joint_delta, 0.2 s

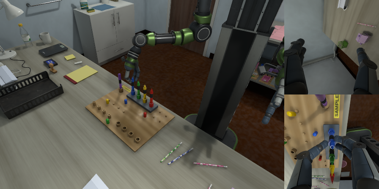R joints 42 -10 102 27 -62 135, 385 -436 144, -1 0 -100, -100 5 1, 15, tips 0 -17 146, 12 14 147, -12 16 147. L joints 0 -3 132 0 -110 0, 546 222 406, 86 0 -51, -51 0 -86, 126, tips 0 75 145, 12 -74 147, -12 -74 147. Torso joints 777. Base. Camera 1047 142 775, -60 -46 -65, -60 80 -1

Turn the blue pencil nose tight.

R541558444625273148506t500498500i500505500m500502500 B500500500
